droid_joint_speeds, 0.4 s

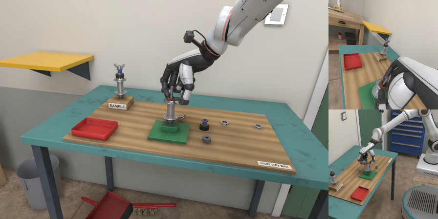R joints -27 21 102 36 34 -53, 581 394 133, -16 19 -97, 75 66 1, 21, tips 24 37 154, 24 97 156, 9 62 106, -14 57 93, -31 55 84. Torso joints 445. Base. Camera -74 291 401, 90 17 -41, 20 -98 4

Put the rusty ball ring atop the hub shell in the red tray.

[0.00, -0.02, -0.04, -0.07, 0.04, 0.08, 0.90, 0.000, 0.005, -0.001, -0.001, -0.015, 0.000, 0.000, 0.000, 0.000, 0.000, 0.000, 0.000, 0.000, 0.000, 0.000, 0.000, 0.000, 0.000, 0.000]
